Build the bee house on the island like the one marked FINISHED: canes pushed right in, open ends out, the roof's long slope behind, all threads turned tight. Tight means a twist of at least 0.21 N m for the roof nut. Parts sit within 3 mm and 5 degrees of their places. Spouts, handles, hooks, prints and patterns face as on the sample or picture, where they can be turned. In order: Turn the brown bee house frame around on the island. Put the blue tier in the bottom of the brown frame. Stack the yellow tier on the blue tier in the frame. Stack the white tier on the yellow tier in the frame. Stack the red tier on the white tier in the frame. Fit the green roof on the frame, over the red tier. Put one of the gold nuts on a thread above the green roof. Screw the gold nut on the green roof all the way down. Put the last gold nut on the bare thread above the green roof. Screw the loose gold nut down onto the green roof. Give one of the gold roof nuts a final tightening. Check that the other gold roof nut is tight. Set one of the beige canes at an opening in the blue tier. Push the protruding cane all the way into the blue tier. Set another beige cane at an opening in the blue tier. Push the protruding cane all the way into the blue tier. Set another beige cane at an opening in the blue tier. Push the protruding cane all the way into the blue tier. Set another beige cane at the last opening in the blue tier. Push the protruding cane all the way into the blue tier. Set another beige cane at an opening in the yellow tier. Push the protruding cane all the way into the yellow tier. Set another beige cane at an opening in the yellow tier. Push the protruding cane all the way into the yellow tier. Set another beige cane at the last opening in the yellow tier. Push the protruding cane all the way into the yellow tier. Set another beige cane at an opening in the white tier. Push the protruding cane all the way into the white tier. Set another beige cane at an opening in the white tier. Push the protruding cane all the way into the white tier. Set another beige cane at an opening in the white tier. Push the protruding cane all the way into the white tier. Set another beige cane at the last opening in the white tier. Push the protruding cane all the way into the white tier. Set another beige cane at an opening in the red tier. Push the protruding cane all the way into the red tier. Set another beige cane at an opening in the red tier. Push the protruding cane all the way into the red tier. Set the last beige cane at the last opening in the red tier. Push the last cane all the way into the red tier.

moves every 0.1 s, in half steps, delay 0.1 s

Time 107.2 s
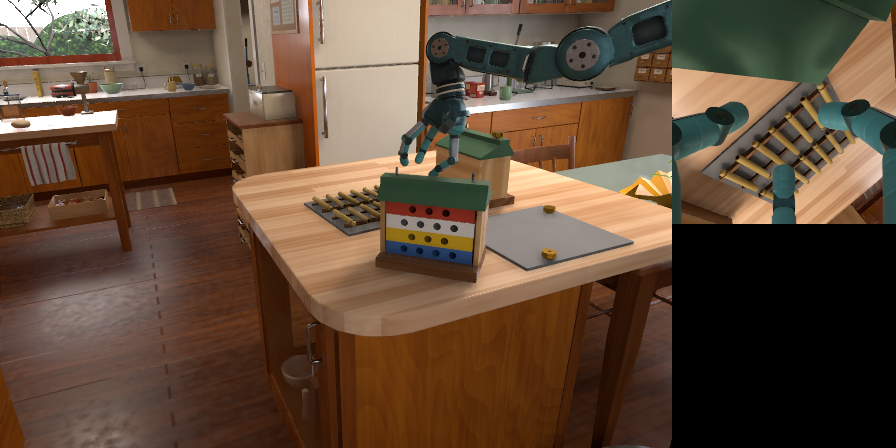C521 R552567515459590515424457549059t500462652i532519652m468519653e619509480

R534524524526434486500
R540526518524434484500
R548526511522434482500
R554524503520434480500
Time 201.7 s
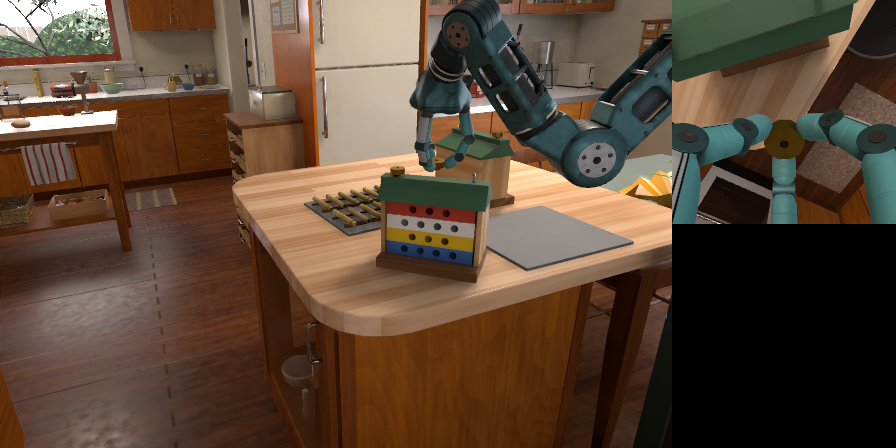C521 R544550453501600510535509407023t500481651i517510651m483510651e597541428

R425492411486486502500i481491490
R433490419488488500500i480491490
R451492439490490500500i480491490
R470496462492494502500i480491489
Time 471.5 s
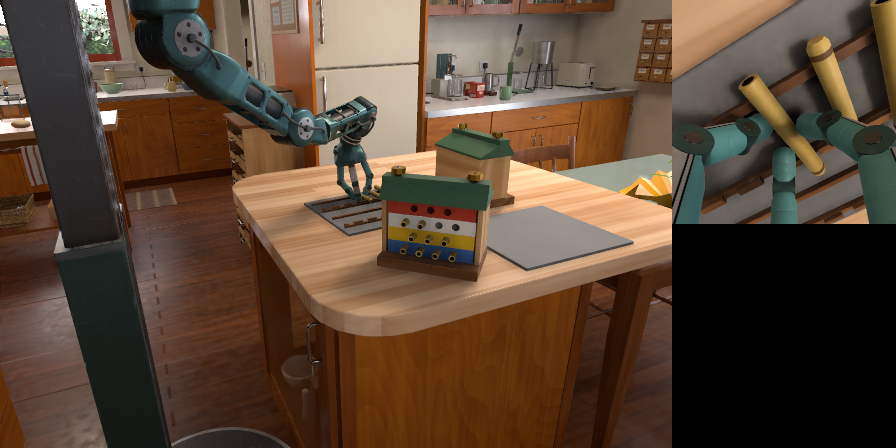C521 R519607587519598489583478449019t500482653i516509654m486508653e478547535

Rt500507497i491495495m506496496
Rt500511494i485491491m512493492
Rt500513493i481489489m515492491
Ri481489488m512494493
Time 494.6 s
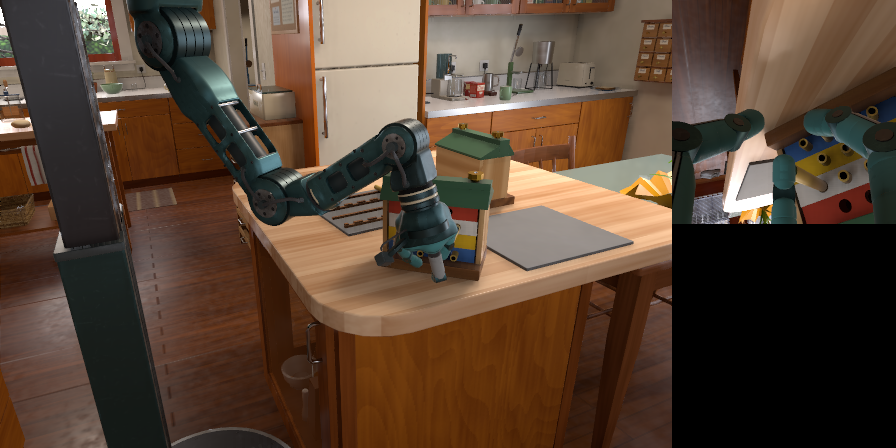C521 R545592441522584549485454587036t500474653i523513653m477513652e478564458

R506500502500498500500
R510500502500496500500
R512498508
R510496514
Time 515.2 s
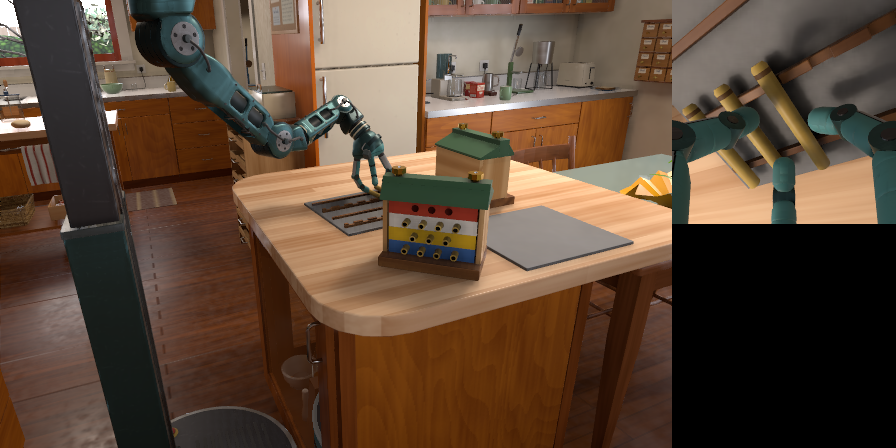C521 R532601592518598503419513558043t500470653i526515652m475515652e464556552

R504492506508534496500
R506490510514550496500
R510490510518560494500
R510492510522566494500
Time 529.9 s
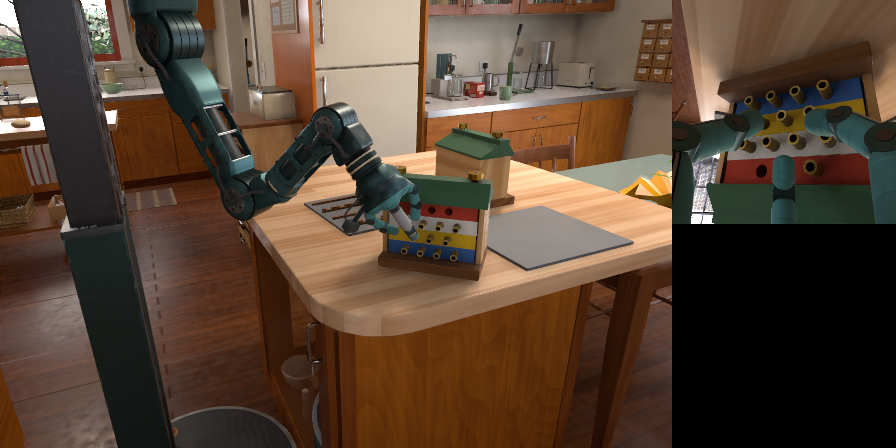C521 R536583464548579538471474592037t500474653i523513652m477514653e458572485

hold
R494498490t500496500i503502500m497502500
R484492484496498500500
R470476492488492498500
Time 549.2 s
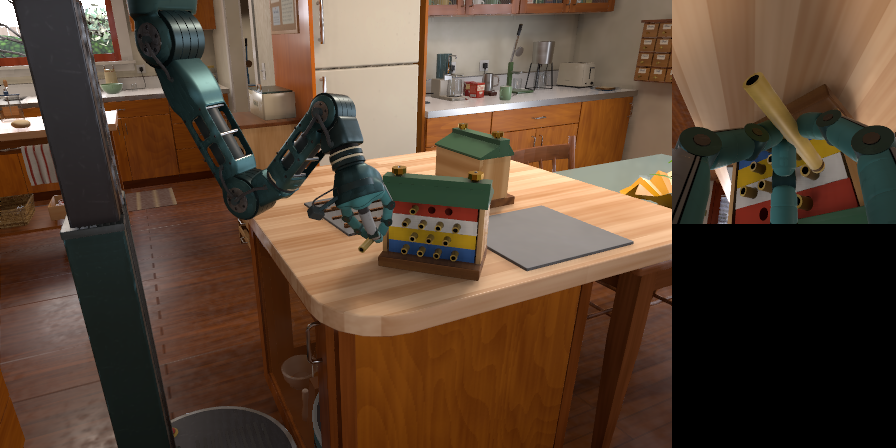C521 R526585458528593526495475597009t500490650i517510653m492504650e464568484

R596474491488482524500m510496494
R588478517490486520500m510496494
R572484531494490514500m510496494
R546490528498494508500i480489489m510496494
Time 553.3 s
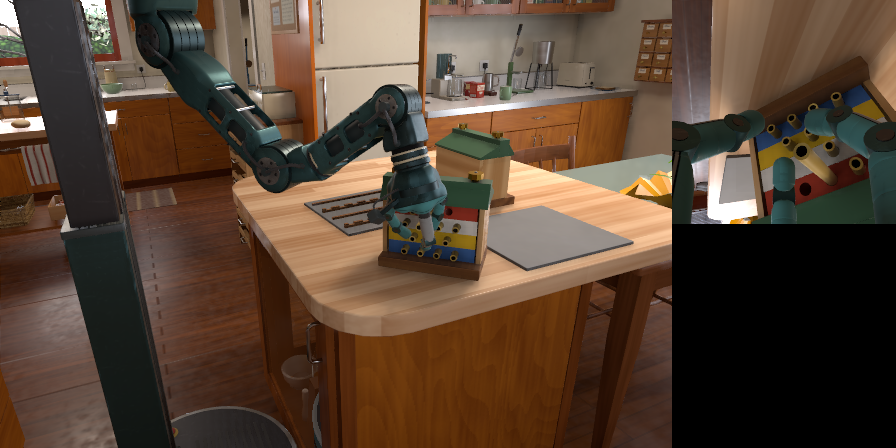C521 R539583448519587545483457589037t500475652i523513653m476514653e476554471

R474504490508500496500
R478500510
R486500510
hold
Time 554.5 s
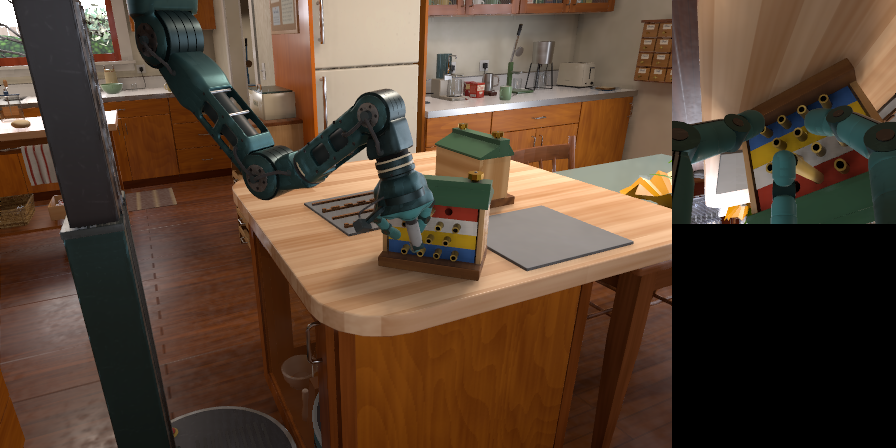C521 R538582453521585548483455587031t500475652i523513653m483510650e474557473

R531502574m492504503
R531500576m490506504
R523500560m488507504
R514502538m487508505
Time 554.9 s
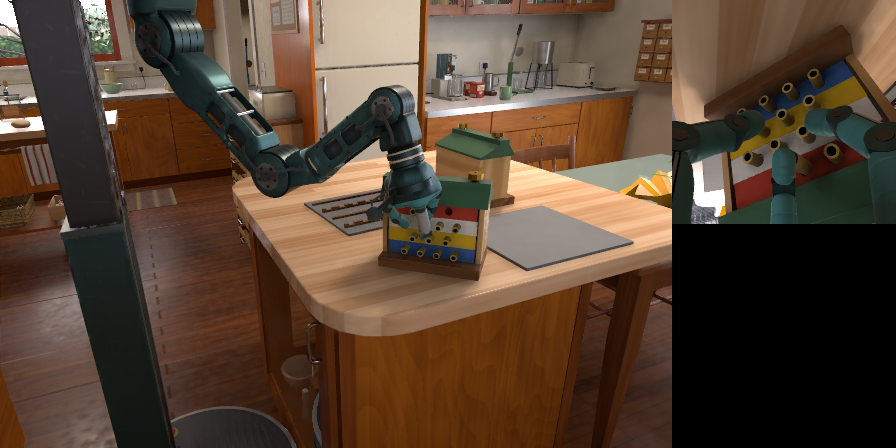C521 R543582466521585548483455588031t500475652i523513653m483510650e477558479

Rm487508504
R502502506m488507504
R498500486m489506503
R496498470500500500500m489506503
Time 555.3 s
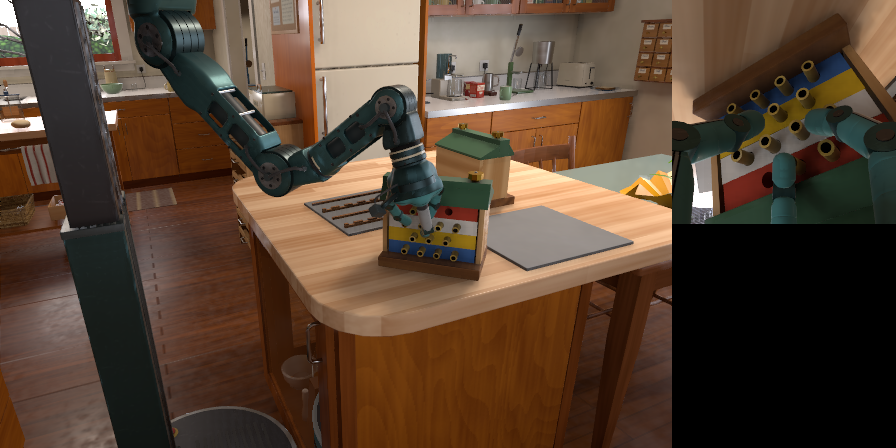C521 R544582466521585548482455587037t500475652i523513653m475514653e477558480

R498498466
R498498472m504498499
R498498484m508496498
hold
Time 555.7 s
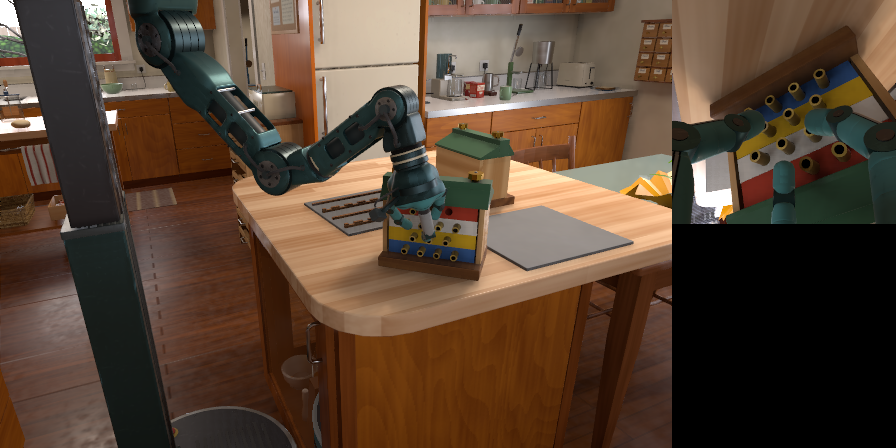C521 R543582461521585548483454587039t500475652i523513653m473516654e477556476

hold
Rm502499499
hold
hold
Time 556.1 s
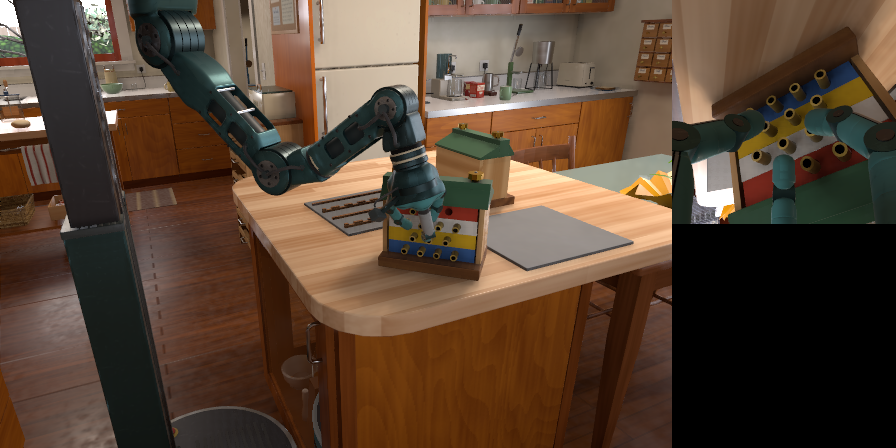C521 R543582461521585548483455587036t500475652i523513653m477513653e477556476

R494496490500498498500t500496501i503502500m497502500
R486488484500496496500
R478472494496490488500t500496500
R472452514492480478500
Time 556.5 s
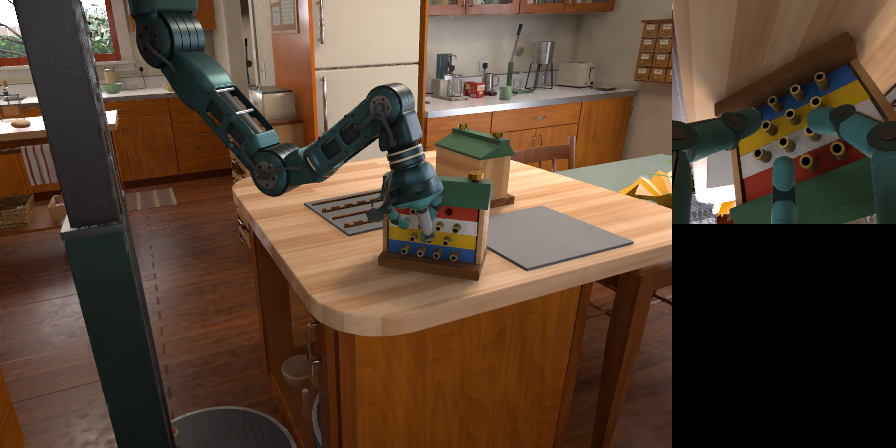C521 R541579459523585548478457587042t500471653i526515653m475515653e475557475

R470430546488470468500
R467416572484464462500
R467418590480460460500
R471426600476458462500
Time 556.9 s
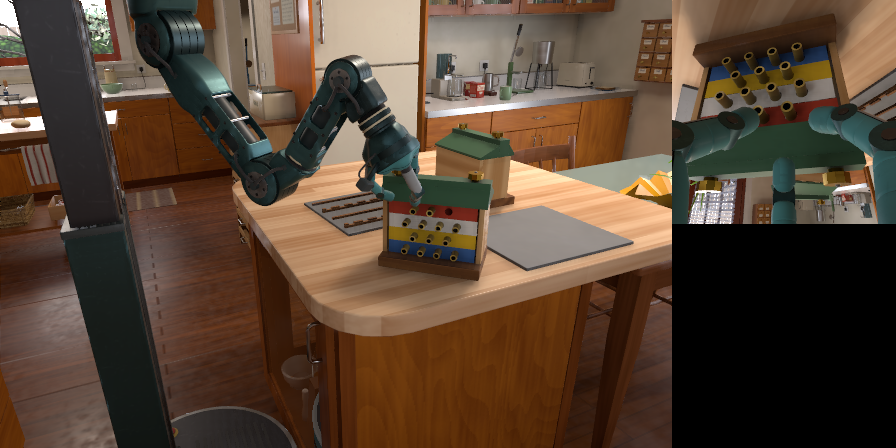C521 R534562472534583545447478582044t500470652i526515653m474515653e470563480

R479442610474456468500
R487460620474456474500
R499484626474458484500
R509506628474460490500
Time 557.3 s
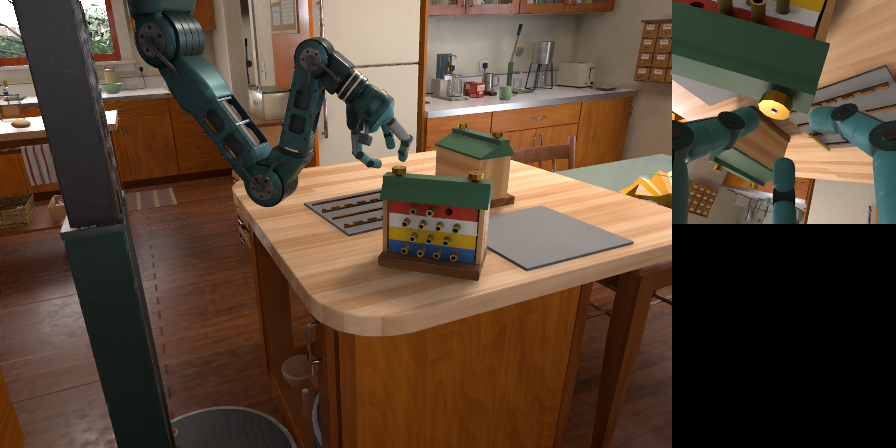C521 R531553497537584539422506562044t500470652i526515653m474515653e471567493

R517524626474462496500
R521536622476466500500
R525540620478466502500
R525542618478466504500
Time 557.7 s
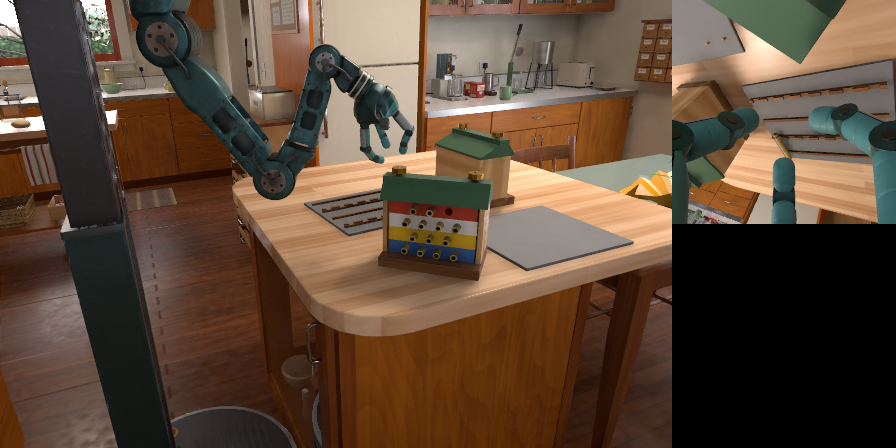C521 R535560524528591532408516537044t500470652i526515653m474515653e470568510

R525544618478466504500
R523544618480466504500
R523544618480466504500
R523544618480466504500
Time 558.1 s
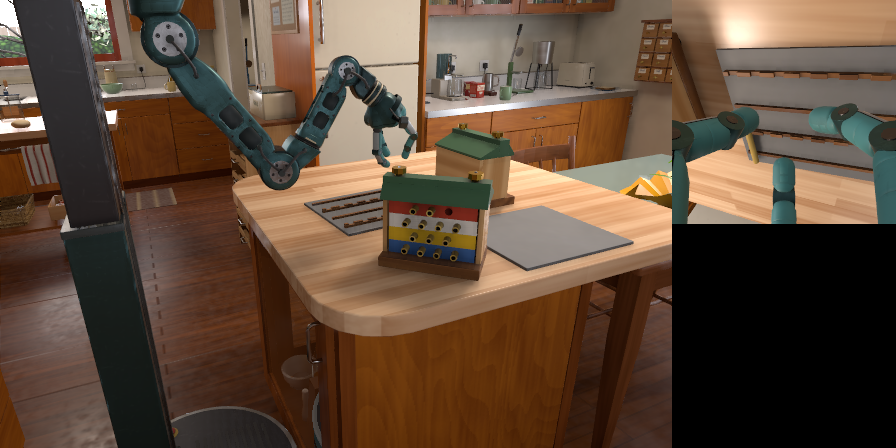C521 R540570550518596522402516509044t500470652i526515653m474515653e470566523

R523548618482466504500
R523550616482466506500
R523552616484466508500
R521552614484466508500
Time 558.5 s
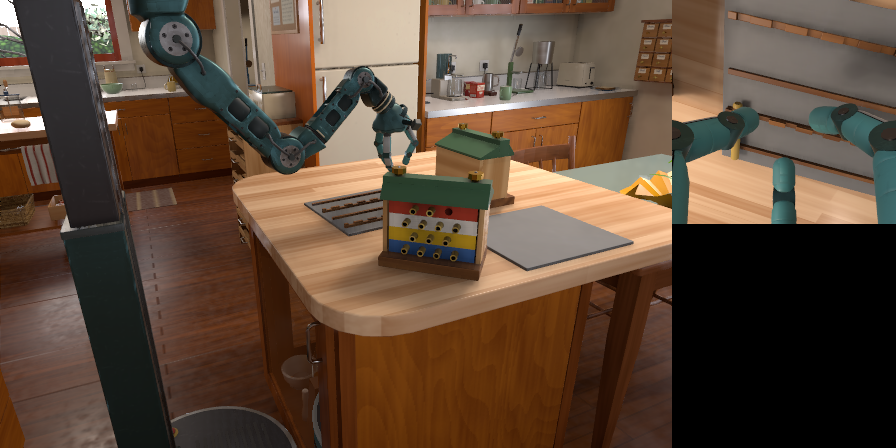C521 R544581575508599510402510481044t500470652i526515653m474515653e473559536

R519552604486468506500
R517550596488472506500
R513552580492476506500
R511554558496482504500
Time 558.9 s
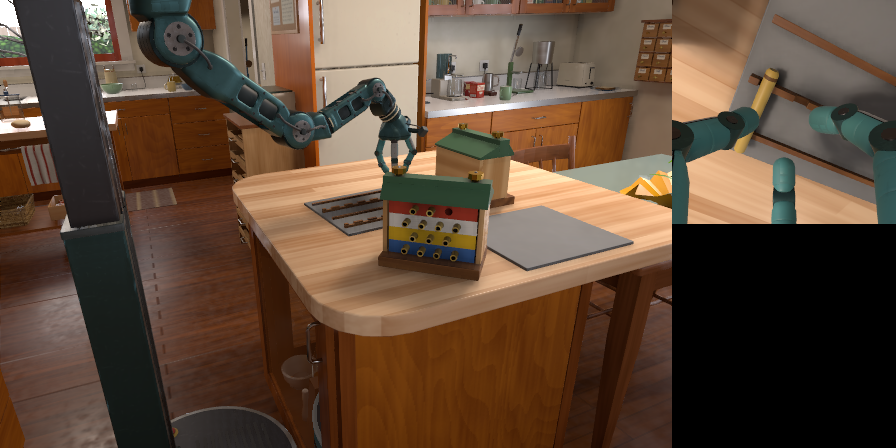C521 R547593596501600501409502459044t500470652i526515653m474515653e478546548

R508548534498490502500
R506530514
R504516500502500500500
hold
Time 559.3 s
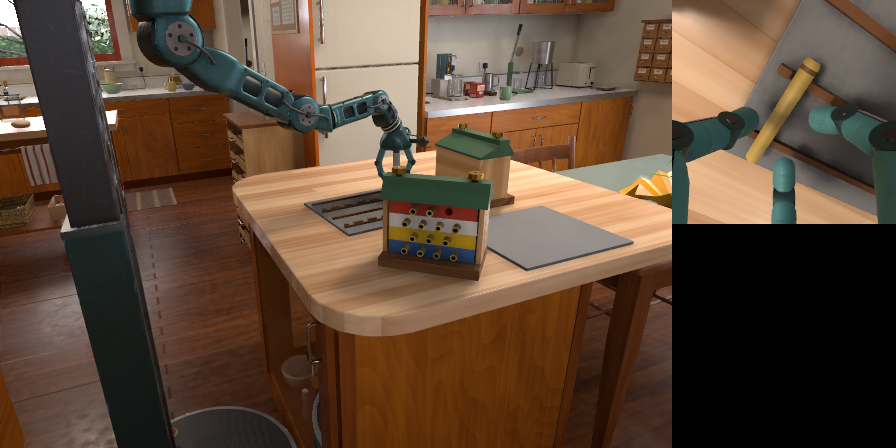C521 R548601601500600499411500454044t500470652i526515653m474515653e480541552

hold
hold
R500502500i499500500m501500500
R502516500t500504500i495497500m505497500
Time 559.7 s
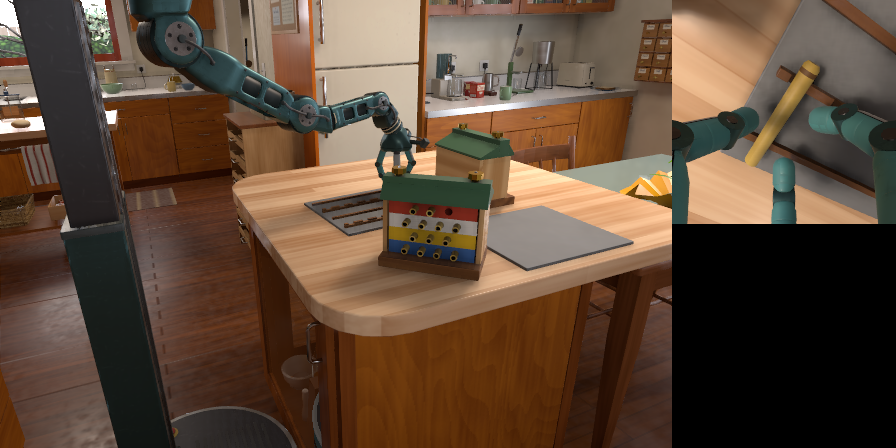C521 R548601600500600500411500454044t500470652i526515653m474515653e480541551

R502528498502502500500
R502526498t500504500i495497500
R500518500t500504500m503498500
R500508500t500505499i492495497m508496497
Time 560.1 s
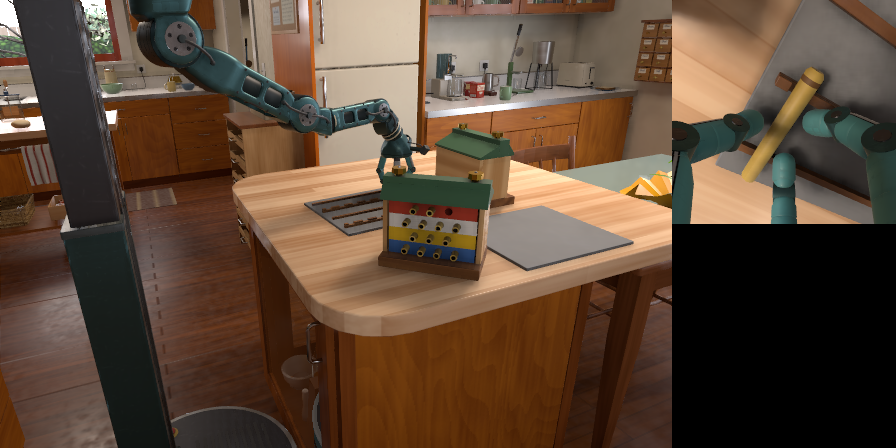C521 R548606600500600501411500455033t500475652i521512653m479512653e481541551

Rt500501500i499499500m501499500
R500500500t500503499i494497498m505497498
Rt500500501i503502501m497502501
R500500500t500501501i499500501m501500501
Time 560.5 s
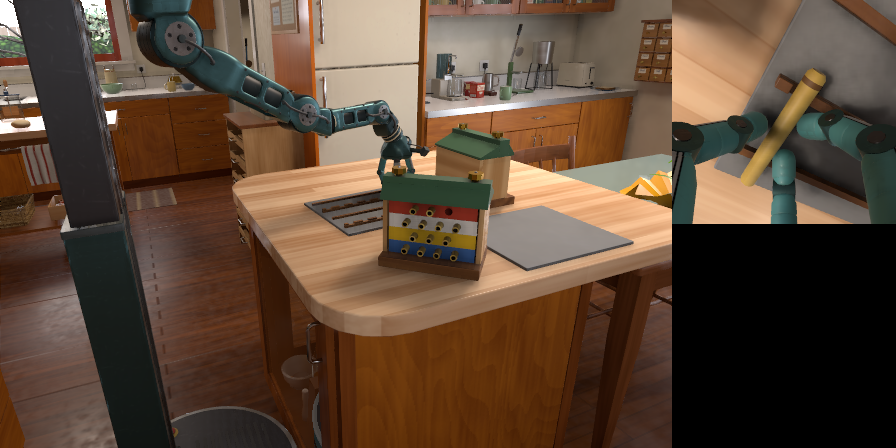C521 R548606600500600501411500455024t500478652i516510651m483510651e481541551

Rt500506501i498499501m502499501
R498500498t500510500m507496500
Rt500505500i496497500m504498500
Rt500500499i495497500m505497500
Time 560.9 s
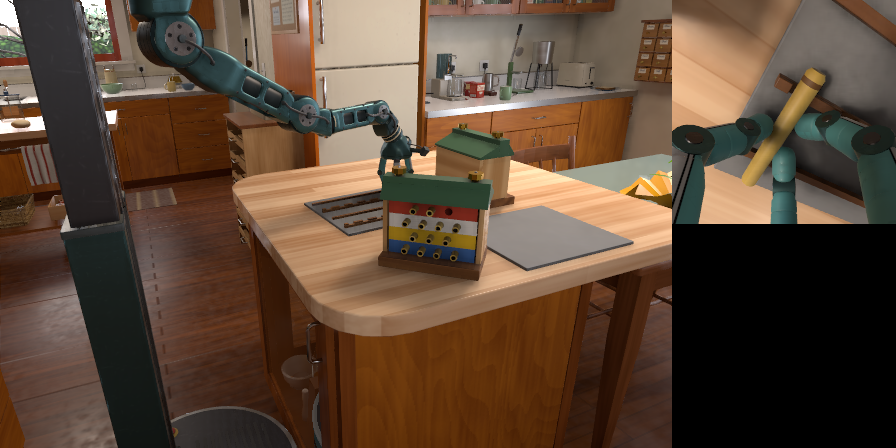C521 R548606600500600501411501455020t500482654i516509653m484509653e480542551

Rt500505498i497498499m504498498
Rt500511495i492495495m510494494
Rt500517493i488493492m514492491
Rt500518492i487492492m514491492
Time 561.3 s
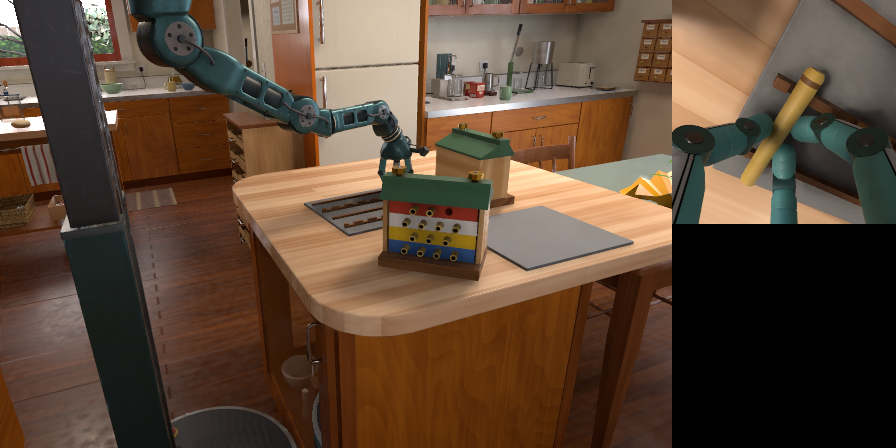C521 R548606600500600501411500455014t500482653i512507651m488507651e480542551

Rt500517492i487493492m513492492
Rm511494494
Ri490494494
hold
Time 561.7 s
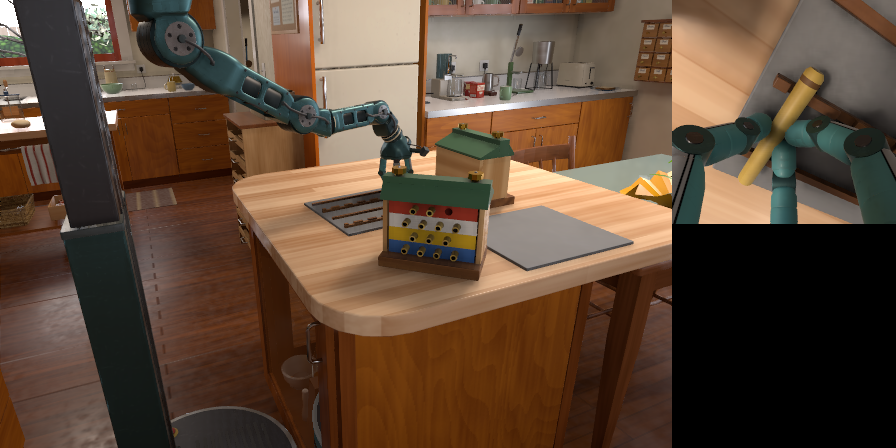C521 R548606600500600501411500455010t500481654i508505649m492505649e480542551

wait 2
R500498500
R500494500
R500490500
R500486500
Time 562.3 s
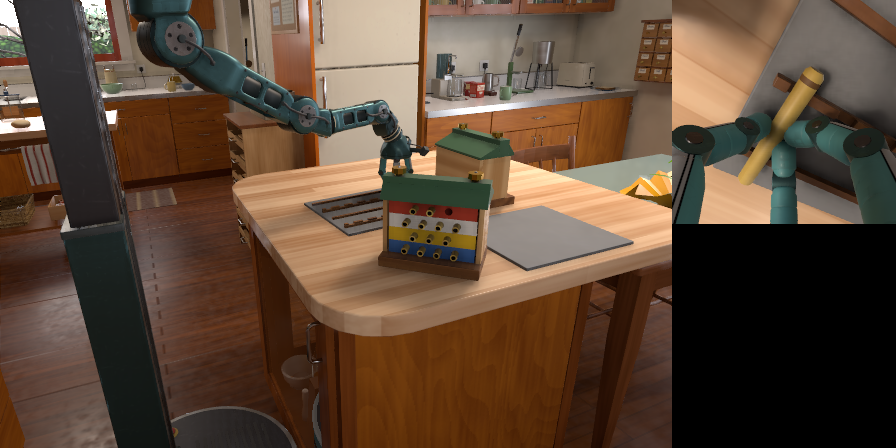C521 R548606600500600501411501455009t500481654i508505649m492505649e480542551

R498486500
R498484500
R496472498
R492462496
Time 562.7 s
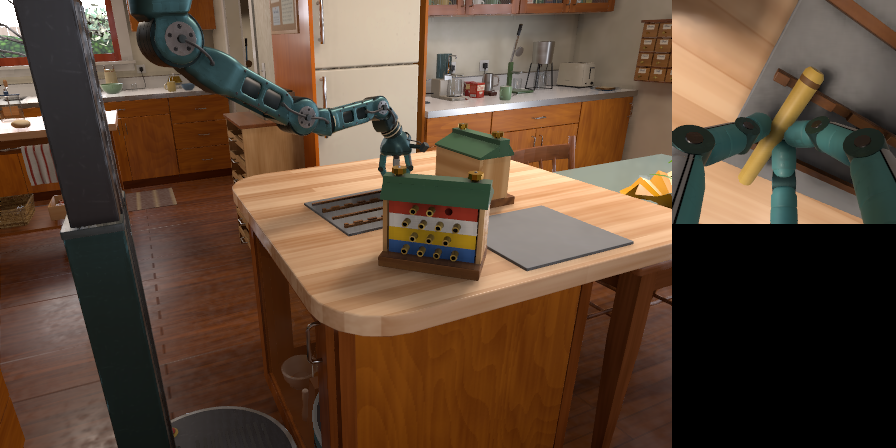C521 R547602600500600501411500455009t500481654i508505649m492505649e480543551

R472468488500500502500
R448480475
R432494465
R426506461
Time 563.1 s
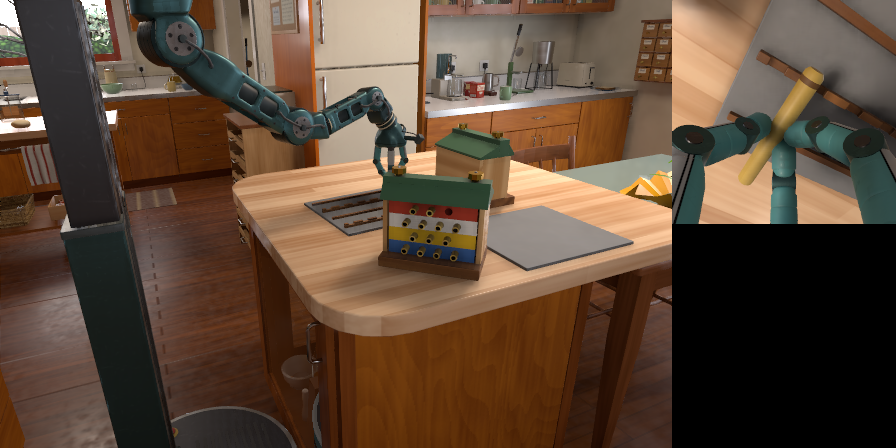C521 R540596596500600501411500455009t500481654i508505649m492505649e472554546

R442518469
R466524484
R486522494
R498516500
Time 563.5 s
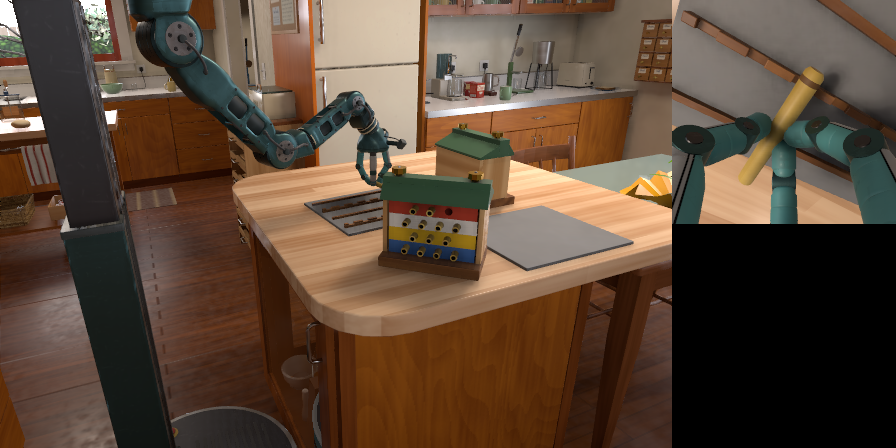C521 R529600591500600501411500455009t500481654i508505649m492505649e465562542

R500510500
hold
hold
hold
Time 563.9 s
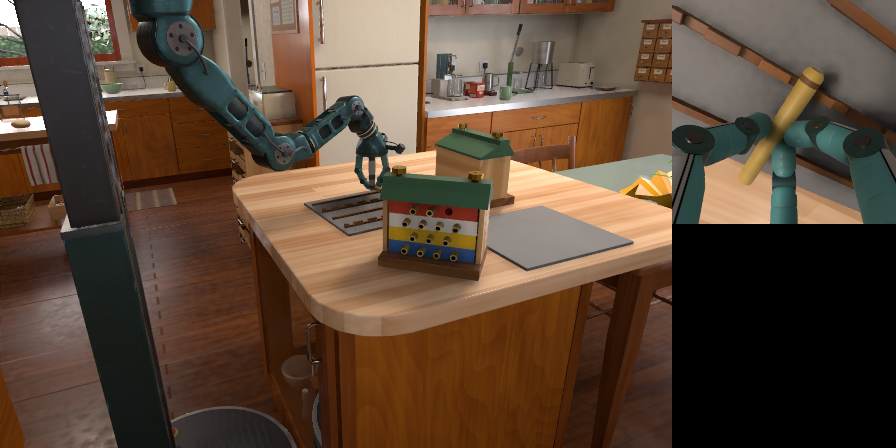C521 R529602591500600501411500455009t500481654i508505649m492505649e465562542

R500510500
R502520500
R500524498
R500520498
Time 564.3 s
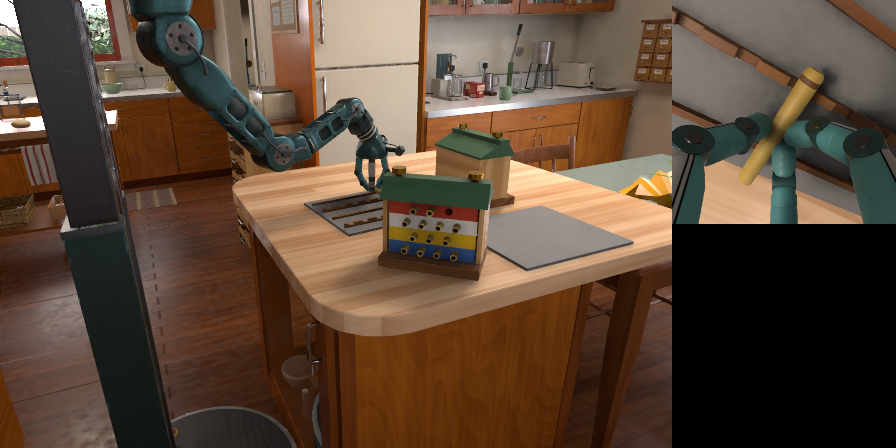C521 R529604591499600500411500455009t500481654i508505649m492505649e465563541

hold
R500502500
hold
hold
hold
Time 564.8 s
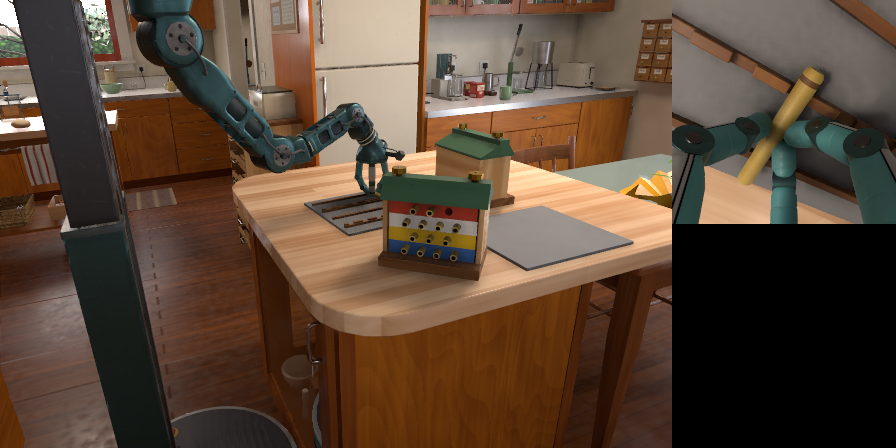C521 R529606591500600501411500455009t500481654i508505649m492505649e464563541

Rt500513494i496498497m505497497
Rt500504497i505503501m495503501
Rt500497498i511506503m489506503
Rt500497499i512507504m488507504
Ri511506503m489506503
Rt500498500i505503501m495503501
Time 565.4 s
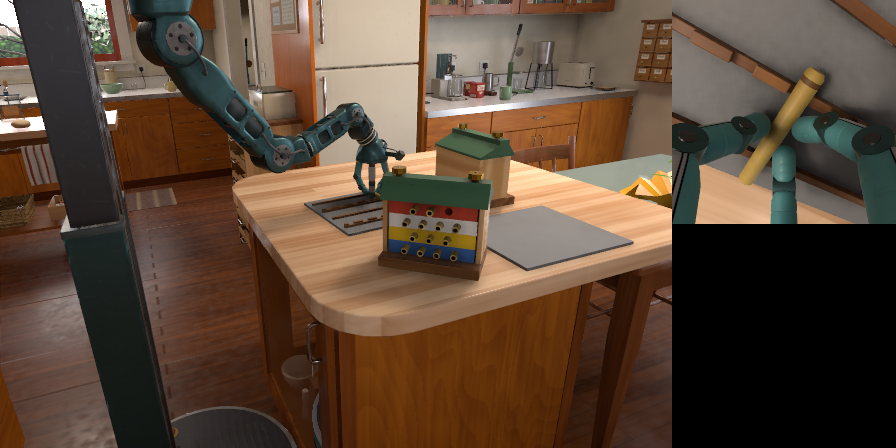C521 R529606591500600501411500455026t500478652i518510652m482510652e464563541

Ri501501500m499501500
hold
Rm501499500
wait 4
R500496500t500494500i505503500m495503500
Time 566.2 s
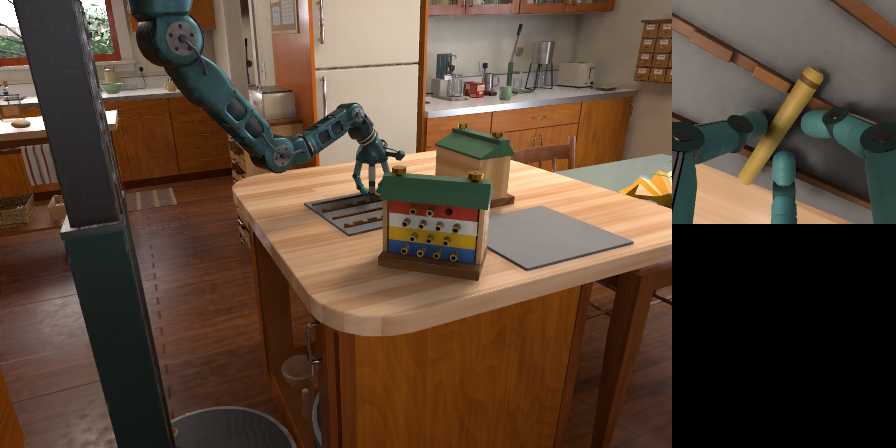C521 R529606591500600501411500455030t500477652i521512652m480511653e464563541

R500492500m494503500
R500486500
R500480500t500498500
R500480500
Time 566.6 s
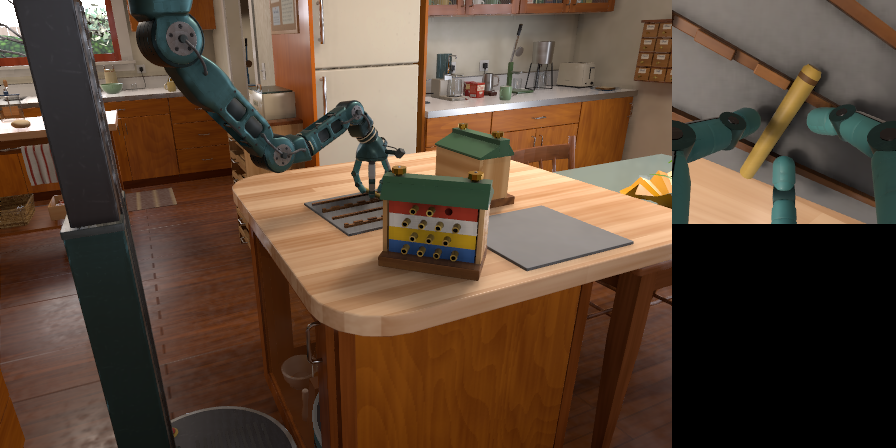C521 R529603591500600501411500455042t500471652i525515652m475515653e465563541

R500484500500502500500
R502488502502508498500
R502492502502516498500
R504494502502534498500
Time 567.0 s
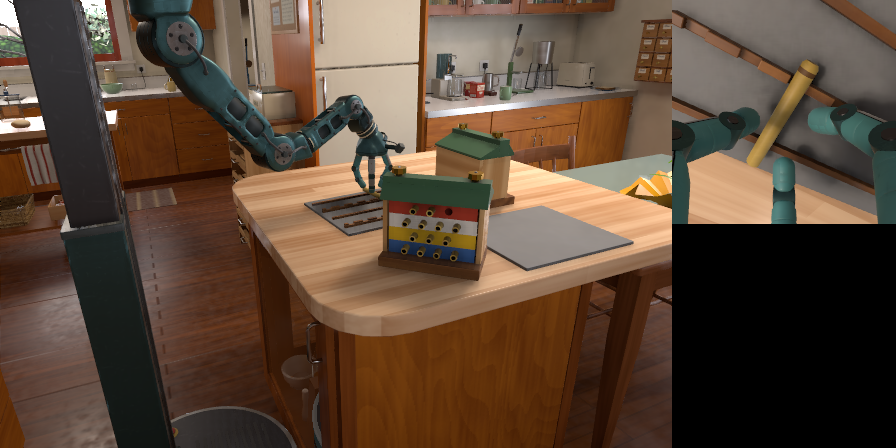C521 R529601591501600502408501461043t500471652i525515652m474515653e465562542

R506492506504552496500
R508492508506562496500
R508492506508568496500
R510492506510570496500
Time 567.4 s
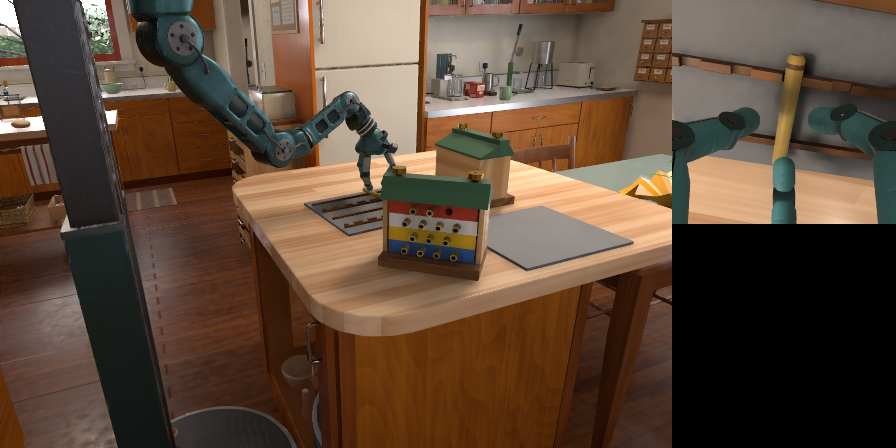C521 R531599592505600505400504504043t500471652i525515652m474515653e465560546

R510492508512570496500
R510492508512570496500
R508496508512570496500
R508498506514570498500
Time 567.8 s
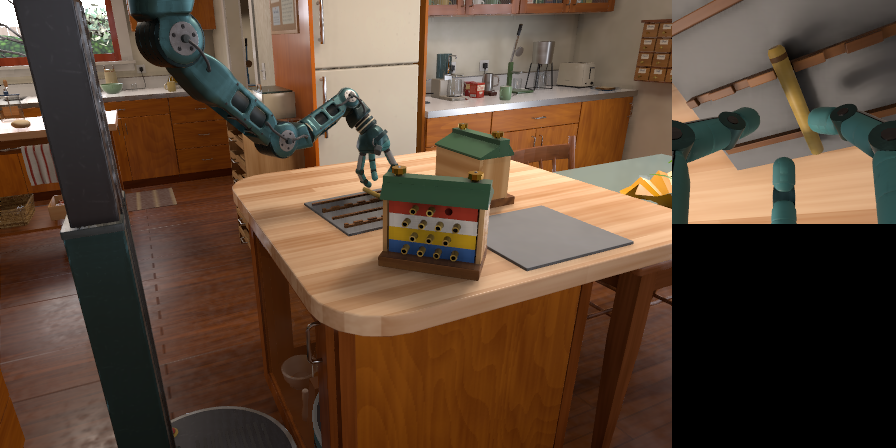C521 R533598594512599510416504554043t500471652i525515652m474515653e467555551

R508498506516570498500
R508500506516570498500
R506500506518568500500
R508500506518568500500
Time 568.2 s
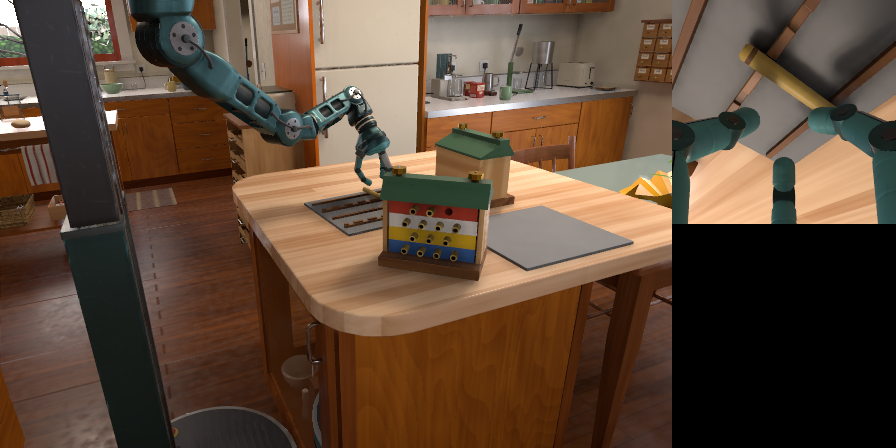C521 R535598595519597515455495589043t500471652i525515652m474515653e471548555

R508502506518570500500
R508502506520568500500
R510500506522568500500
R512498506524568500500
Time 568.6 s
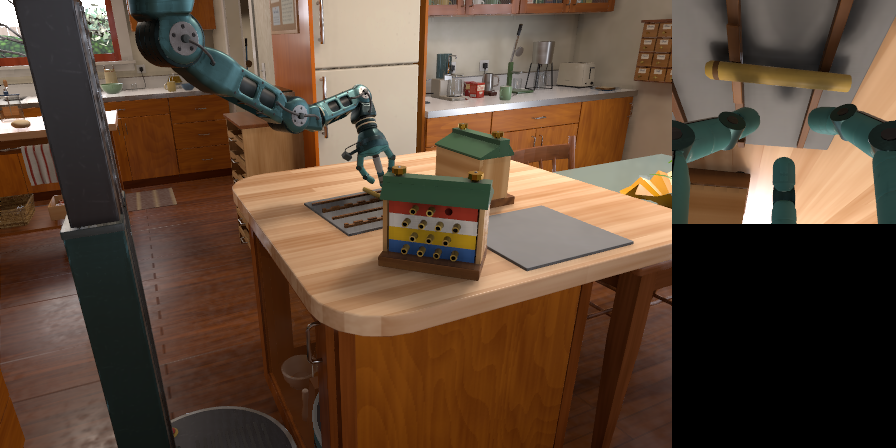C521 R537598597527595517505481598043t500471652i525515652m474515653e475541558

R510496506524568502500
R510496506524568504500
R510496506524566504500
R506496504522566504500
